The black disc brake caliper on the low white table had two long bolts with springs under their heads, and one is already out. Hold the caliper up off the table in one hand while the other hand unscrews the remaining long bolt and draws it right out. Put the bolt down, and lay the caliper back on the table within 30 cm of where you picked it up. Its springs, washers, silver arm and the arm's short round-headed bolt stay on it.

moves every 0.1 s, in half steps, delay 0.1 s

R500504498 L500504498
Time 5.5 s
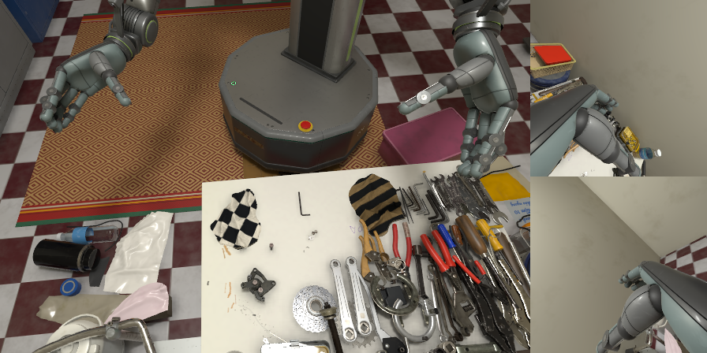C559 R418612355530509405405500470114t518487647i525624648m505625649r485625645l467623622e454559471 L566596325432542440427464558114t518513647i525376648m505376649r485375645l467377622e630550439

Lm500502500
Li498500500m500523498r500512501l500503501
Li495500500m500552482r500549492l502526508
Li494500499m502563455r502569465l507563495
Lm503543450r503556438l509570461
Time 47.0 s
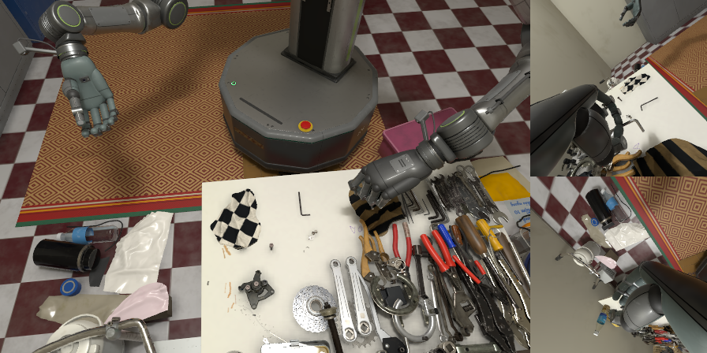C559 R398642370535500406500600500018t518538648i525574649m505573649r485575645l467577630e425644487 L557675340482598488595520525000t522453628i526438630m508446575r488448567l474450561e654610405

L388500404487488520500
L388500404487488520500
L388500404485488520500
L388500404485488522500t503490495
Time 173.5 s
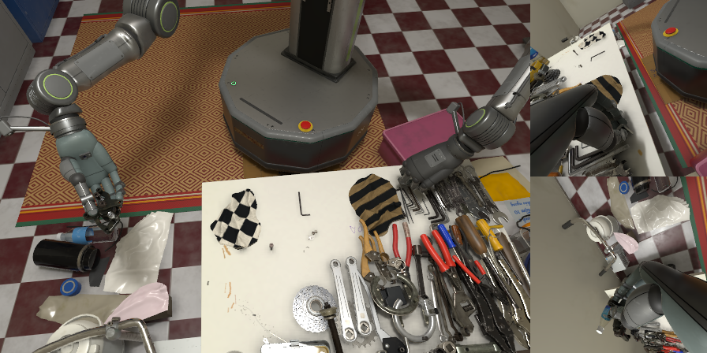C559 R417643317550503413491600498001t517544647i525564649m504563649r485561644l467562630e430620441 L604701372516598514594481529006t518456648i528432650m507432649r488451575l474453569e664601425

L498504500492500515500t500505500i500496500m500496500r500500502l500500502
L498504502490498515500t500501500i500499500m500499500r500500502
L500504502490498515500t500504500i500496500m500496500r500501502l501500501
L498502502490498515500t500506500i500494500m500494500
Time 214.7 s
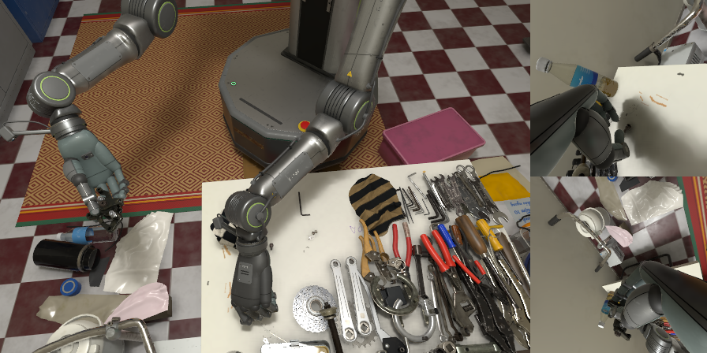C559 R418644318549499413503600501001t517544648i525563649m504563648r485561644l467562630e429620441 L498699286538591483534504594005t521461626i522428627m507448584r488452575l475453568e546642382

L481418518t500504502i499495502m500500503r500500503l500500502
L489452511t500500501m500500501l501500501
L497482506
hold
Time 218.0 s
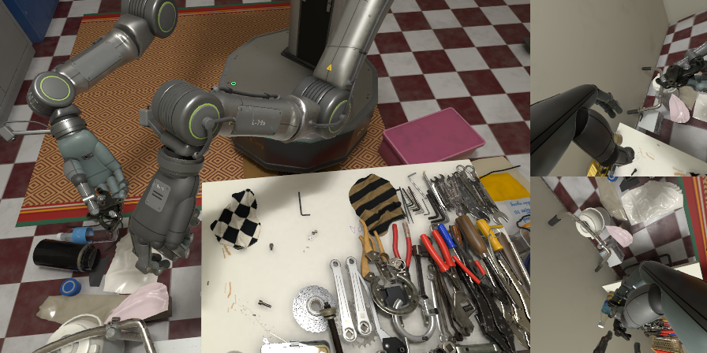C559 R418644318549499413503600501001t517544648i525563649m504563648r485562644l467562630e429620441 L457634302509599496557499582071t518489648i528400649m507400649r488452578l474453571e526625367

L417426519511510511500l501500500
L418438521509510509500
L422450524509508509500
L428466527507506507500
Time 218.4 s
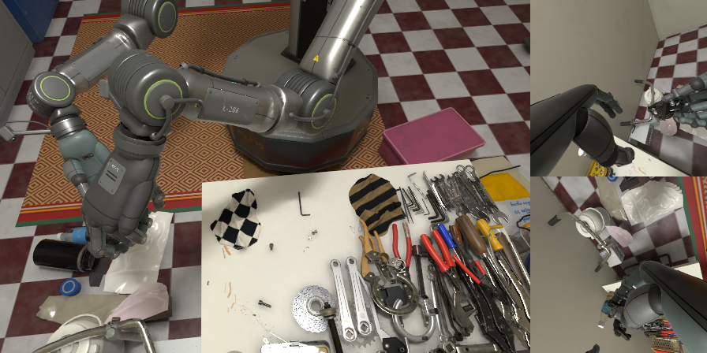C559 R418644318549499413503600501001t517544648i525563649m504563648r485562644l467562630e429620441 L444624305504600501561497579071t518489648i528400649m507400649r488452578l475453571e517617363

L434480527
L439494530501502504500
L443506531
L445512535
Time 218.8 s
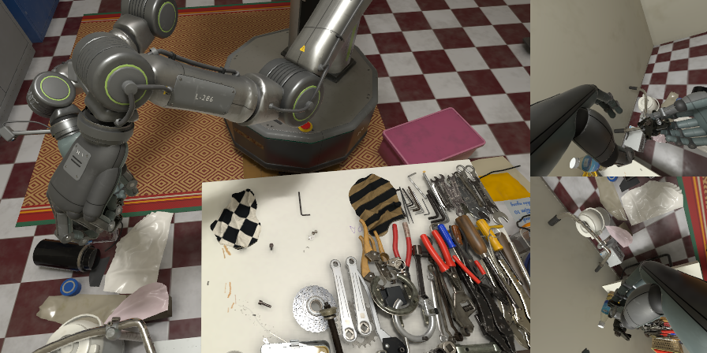C559 R418644318549499413503600501001t517544648i525563649m504563648r485562644l467562630e429620441 L433622309502600503563497578071t518489648i528400649m507400649r488452578l475453571e510613366

L447518533
L458514527
L476510517
hold
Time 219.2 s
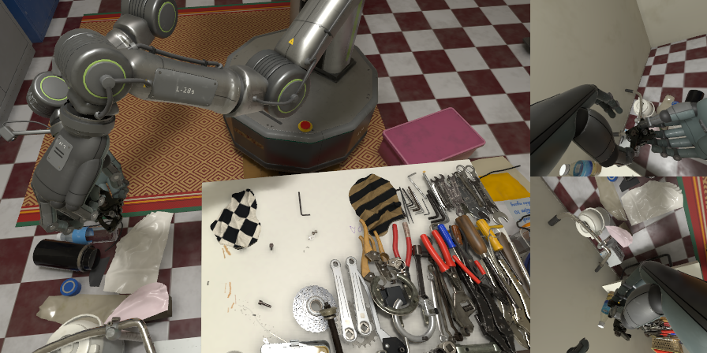C559 R418644318549499413503600501001t517544648i525563649m504563648r485562644l467562630e429620441 L426624314502600503563497578071t518489648i528400649m507400649r488452578l475453571e505613370

hold
hold
Ri498476488m501491496
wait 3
L504500501
hold
hold
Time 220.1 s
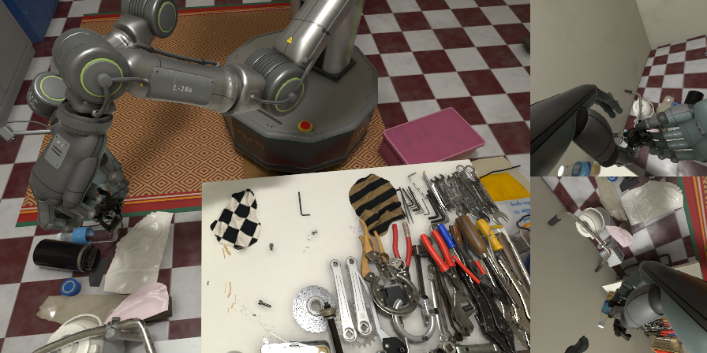C559 R418644318549499413503600501001t517544648i525564649m504563649r485562644l467562630e429620441 L426624314501600502563497578071t518489648i528400649m507400649r488452578l475453571e505613371

L502500500
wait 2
L502512502500502498500
L501526506498502498500
L503538506
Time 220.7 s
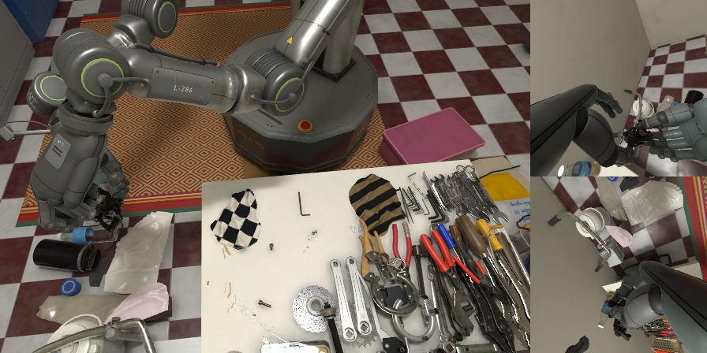C559 R418644318549499413503600501001t517544648i525564649m504563649r485562644l467562630e429620441 L426625314502600502563497578071t518489648i528400649m507400649r488452578l475453571e505613371

L505546507
L505548505
L506548503
L502544500
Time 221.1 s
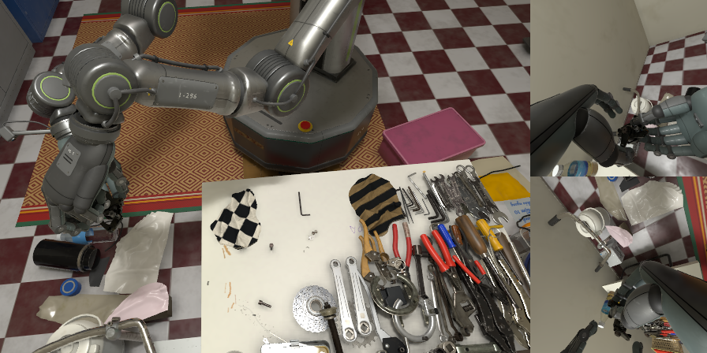C559 R418644318549499413503600501001t517544648i525564649m504563649r485562644l467562630e429620441 L426631315503600502563497577071t518489648i528400649m507400649r488452578l475453571e506616374

L502542500
L498536498
L498530498t500499500i500502500m500502500
L498524498t500496500i500505500m500505500
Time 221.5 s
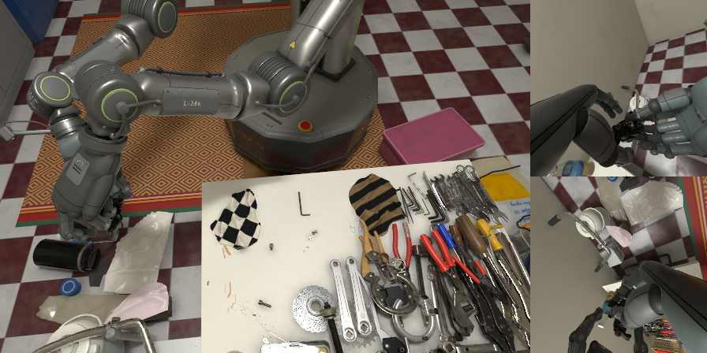C559 R418644318549499413503600501001t517544648i525564649m504563649r485562644l467562630e429620441 L426638315503600502563497577071t518489648i528400649m507400649r488452578l475453571e507619376

L500518500
Lt500496500i500503500m500503500
Lt500496500i500502500m500502500
Lt499500500i500501500m500501500
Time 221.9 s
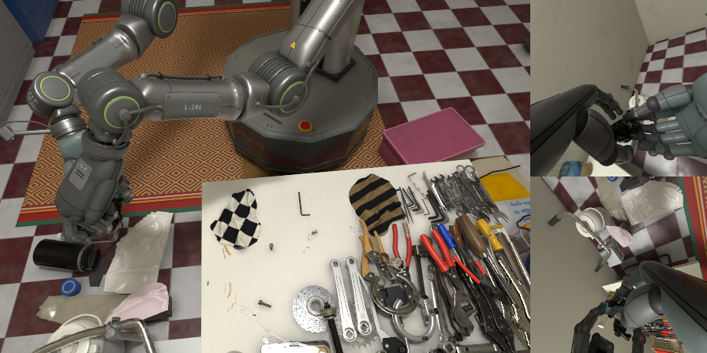C559 R418644318549499413503600501001t517544648i525564649m504563649r485562644l467562630e429620441 L426640315503600502563497577062t518484648i528405649m507405649r488452578l475453571e507619376

Lt500499500i500502500m500501500
Li499500500
Li500499500
Li500499500
L502502498500500498500
L502502498502500498500t500498500i500502500m500502500
Lt500495500i500505500m500505500
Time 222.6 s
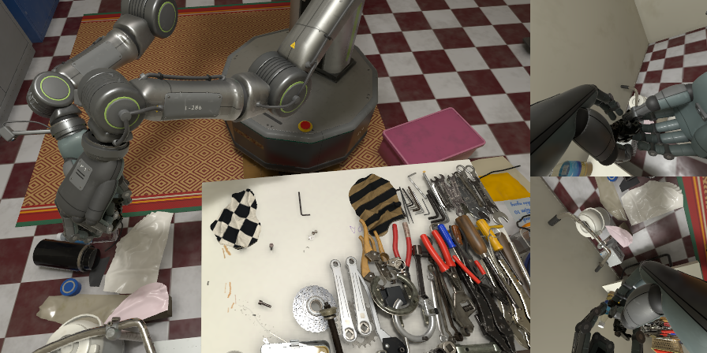C559 R418644318549499413503600501001t517544648i525564649m504563649r485562644l467562630e429620441 L426641315503600502563496577059t518483648i528406649m507406649r488452578l475453571e507619376

L502502500502500498500i500505500
Lt500495500i500505500m500505500
L502500500t500496500i500505500m500505500
Lt500501500i500505500m500505500
